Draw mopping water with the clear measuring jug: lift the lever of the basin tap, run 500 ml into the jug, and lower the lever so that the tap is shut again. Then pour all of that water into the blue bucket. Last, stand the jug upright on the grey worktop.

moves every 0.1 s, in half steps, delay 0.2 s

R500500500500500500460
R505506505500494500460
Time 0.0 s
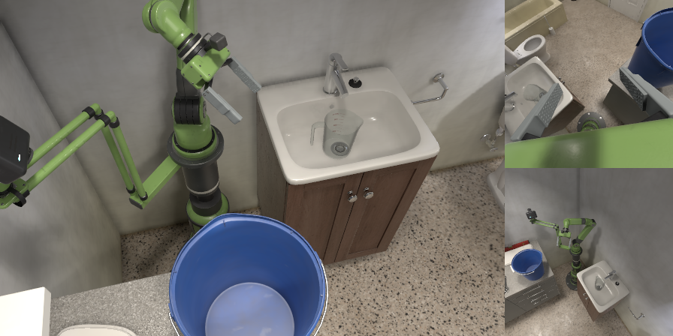C554 R493666409569564467465489407104

R513514514500488502460
R526528527500476502500
R539540543500462502460
R550554556502448500462
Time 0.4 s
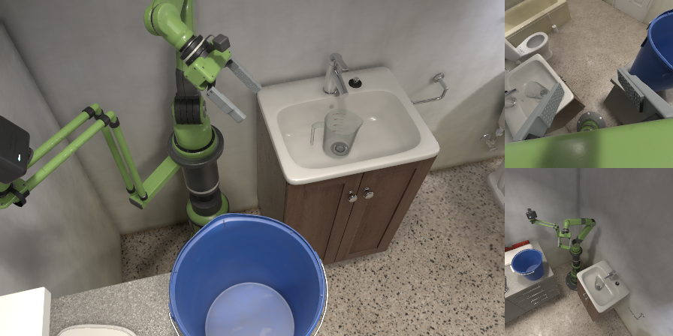C554 R496669412571565473474488404084

R559566569502440499500
R561572577505436497500
R558572581507436496500
R557576585510438494500
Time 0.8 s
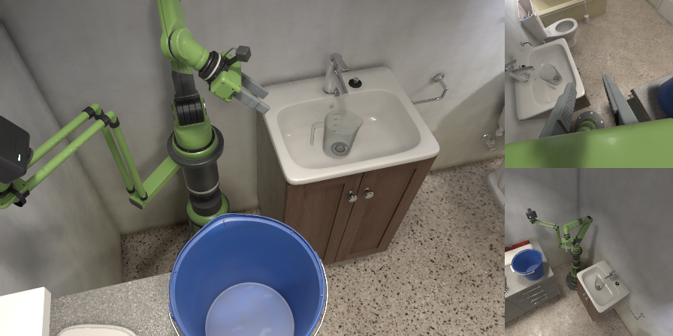C554 R509684428576564510521490403046

R556576588512442495500
R554580590512446495500
R552580589511452497500
R550582587511460499500
